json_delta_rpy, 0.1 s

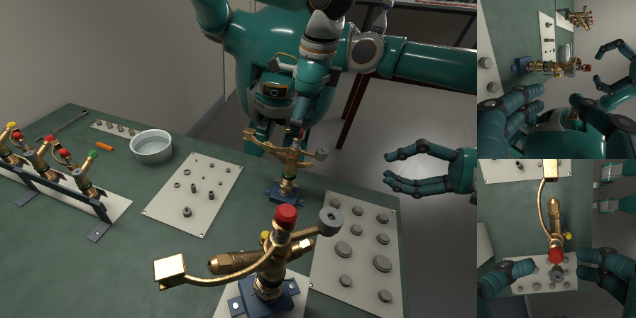R 445 136 241, -1 -1 -100, -100 3 1, 44, tips 0 -32 130, 12 29 131, -12 29 131. L 450 332 200, -3 -94 -34, -9 -34 94, 30, tips 0 24 145, 12 -23 146, -12 -23 146. Base. Camera 881 174 537, -67 -27 -69, -39 92 2

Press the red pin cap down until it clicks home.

{"right": {"position": {"x": -3.2, "y": -15.1, "z": 5.9}, "grip": 0.38}}
